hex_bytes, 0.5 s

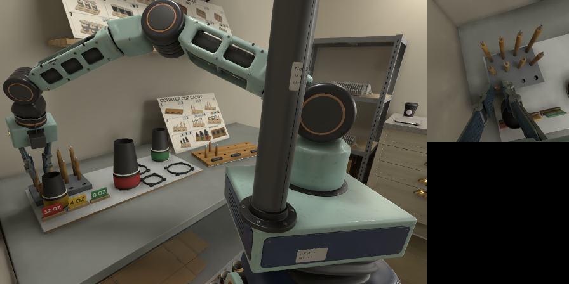R -508 323 621, -28 92 29, 70 -1 72, 21. Camera 445, 1 33 95, 100 -4 0

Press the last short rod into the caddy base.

7EE7C583D800800800D90
